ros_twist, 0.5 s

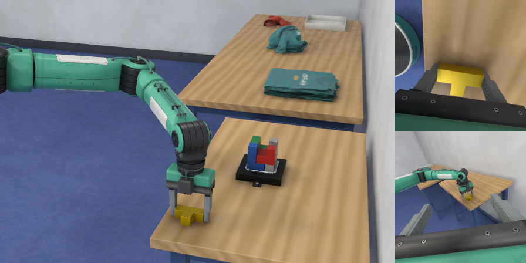R 446 -214 1186, 38 92 -13, 92 -39 -8, 110. L 645 263 856, 0 0 -100, 100 6 0, 75. Base. Camera 1067 -767 1560, -34 85 -40, 93 37 1

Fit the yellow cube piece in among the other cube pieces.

right_twist: {linear: {x: 0.000, y: 0.000, z: 0.000}, angular: {x: 0.00, y: 0.00, z: 0.00}}
right_gripper: {position: 0.110}
left_twist: {linear: {x: 0.033, y: 0.101, z: 0.154}, angular: {x: -0.01, y: 0.00, z: 0.52}}
left_gripper: {position: 0.065}
cmd_vel: {linear: {x: 0.000, y: 0.000}, angular: {z: 0.000}}
